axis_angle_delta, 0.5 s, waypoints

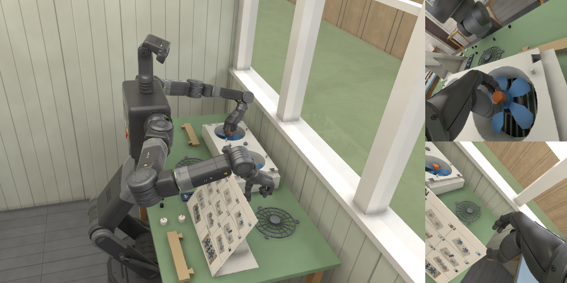R 291 -549 1148, 0 0 -100, 97 25 0, 47, tips 15 16 124, 24 77 126, 6 77 125, -10 40 66, -22 39 59. L 495 257 900, 0 0 -100, 87 49 0, 23, tips 14 -27 124, 24 -65 125, 6 -65 125, -10 -43 56, -22 -42 51. Base. Camera -201 -1441 2006, 28 79 -54, 95 -29 6

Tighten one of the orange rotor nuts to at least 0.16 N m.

right position: 0.0 0.0 0.0; rotation: 0.81 -0.54 -0.22 0.1; gripper: 4.7; thumb: 0.0 0.0 0.0; ring: 0.0 0.0 0.0; little: 0.0 0.0 -0.1
left position: 0.1 0.2 0.0; rotation: 0.03 0.00 1.00 6.9; gripper: 2.9; thumb: 0.0 0.3 0.0; index: 0.0 -0.3 0.0; middle: 0.0 -0.3 0.0; ring: 0.0 0.0 0.1; little: 0.0 0.0 0.0
base: 0.0 0.0 0.0
